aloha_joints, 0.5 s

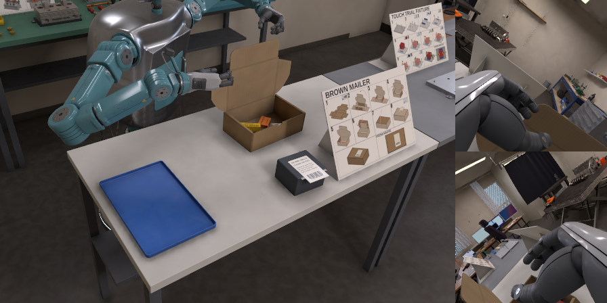R joints 24 71 5 132 105 -35 68, 452 -183 307, 0 98 -18, 100 0 0, 34, tips 15 22 125, 21 71 126, 4 71 126. L joints 52 97 -34 127 162 -23 19, 451 222 322, 0 -98 -17, -100 0 0, 34, tips 15 -22 125, 21 -71 126, 4 -71 125. Torso joints 219. Base. Camera 946 -1275 905, -31 74 -60, 90 42 6
[0.912, 1.699, -0.598, 2.212, 2.830, -0.395, 0.332, 0.35, 0.015, -0.022, 0.125, 0.021, -0.071, 0.126, 0.004, -0.071, 0.125, 0.422, 1.233, 0.085, 2.301, 1.827, -0.611, 1.182, 0.35, 0.015, 0.022, 0.125, 0.021, 0.071, 0.126, 0.004, 0.071, 0.126, 0.219, 0.000, 0.000, 0.000]

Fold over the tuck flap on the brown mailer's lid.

[0.916, 1.700, -0.605, 2.209, 2.838, -0.398, 0.323, 0.36, 0.015, -0.022, 0.125, 0.021, -0.071, 0.126, 0.004, -0.071, 0.125, 0.431, 1.234, 0.075, 2.301, 1.824, -0.610, 1.186, 0.36, 0.015, 0.022, 0.125, 0.021, 0.071, 0.126, 0.004, 0.071, 0.126, 0.219, 0.005, 0.058, -0.101]
